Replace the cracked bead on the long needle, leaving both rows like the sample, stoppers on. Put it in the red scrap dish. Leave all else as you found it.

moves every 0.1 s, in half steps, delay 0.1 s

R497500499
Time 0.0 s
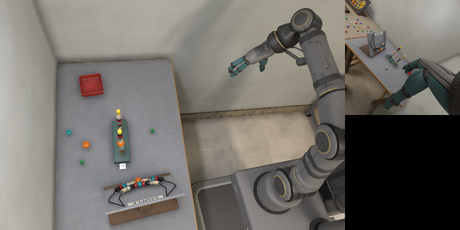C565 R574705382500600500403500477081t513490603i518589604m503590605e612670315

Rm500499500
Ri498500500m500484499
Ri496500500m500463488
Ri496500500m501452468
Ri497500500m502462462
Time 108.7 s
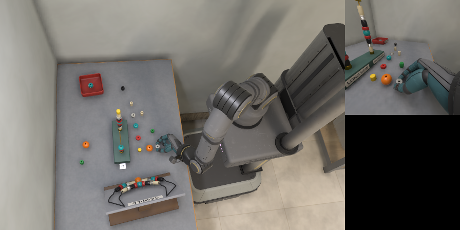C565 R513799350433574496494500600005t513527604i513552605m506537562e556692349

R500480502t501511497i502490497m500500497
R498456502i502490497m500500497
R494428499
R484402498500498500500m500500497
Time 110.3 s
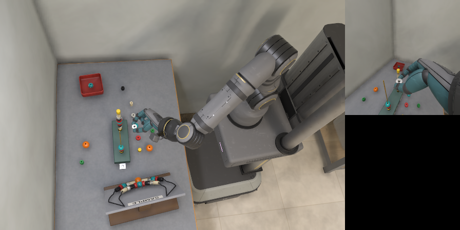C565 R487737345435575485477500597005t513527604i514551605m506538553e578671372

R453512490
R476520497
R492514499
hold
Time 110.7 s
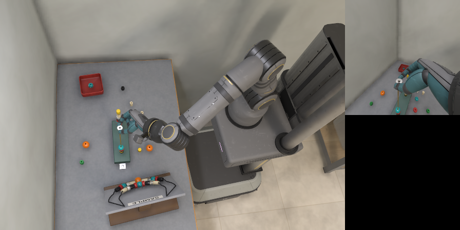C565 R479739343435574485477500597005t513527604i514551605m506538553e573673370

Rt502511497i501490497
hold
hold
R500508500
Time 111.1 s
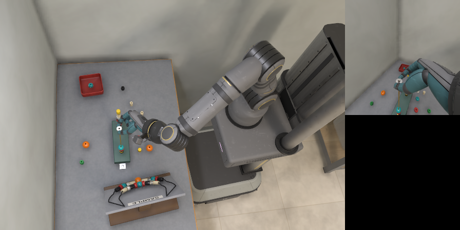C565 R479739343435574485477500597005t513528605i513551605m506538553e573673370

R500516500
R500522500
R498522502
R500532502
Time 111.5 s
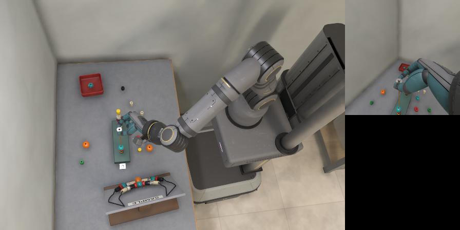C565 R479742343435574485477500597005t514528605i513552605m506538553e572674369

R500544502
R500562500
R498572500
R498582500
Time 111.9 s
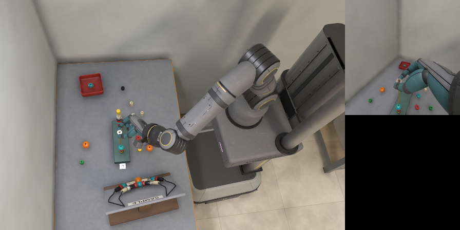C565 R479748343435574485477500597005t514528605i513552605m506538553e569675367

R500584502
R500584502
R500584502
R500582502
